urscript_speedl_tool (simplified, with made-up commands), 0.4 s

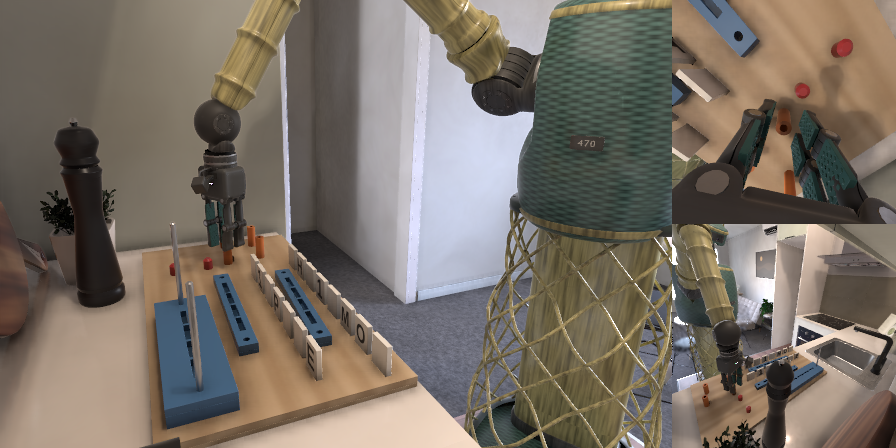R -225 307 891, 0 100 0, -80 0 60, 31. Base. Camera 381, 0 30 95, 100 0 0

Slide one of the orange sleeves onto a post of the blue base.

speedl(in_tool([0.001, -0.001, 0.002, 0.00, 0.00, 0.00]), a=5)
rq_move(255)
set_base([0.000, 0.000, 0.000])
